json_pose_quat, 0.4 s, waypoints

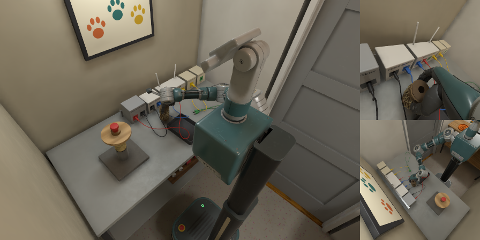R 562 -144 106, 15 11 -98, 50 -87 -2, 51, tips 15 10 124, 24 77 125, 6 76 125, -10 43 56, -22 42 51. Base. Camera -142 439 961, 48 -49 -73, -70 -71 2
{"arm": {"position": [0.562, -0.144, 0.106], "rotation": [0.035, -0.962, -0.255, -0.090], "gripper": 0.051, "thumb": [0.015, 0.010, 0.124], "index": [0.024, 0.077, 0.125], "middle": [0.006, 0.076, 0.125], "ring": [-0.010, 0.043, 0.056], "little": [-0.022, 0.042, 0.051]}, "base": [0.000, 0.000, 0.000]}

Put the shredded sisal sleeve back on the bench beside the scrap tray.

{"arm": {"position": [0.562, -0.151, 0.098], "gripper": 0.036, "thumb": [0.016, 0.025, 0.123], "index": [0.024, 0.069, 0.124], "middle": [0.006, 0.068, 0.123], "ring": [-0.010, 0.044, 0.055]}}
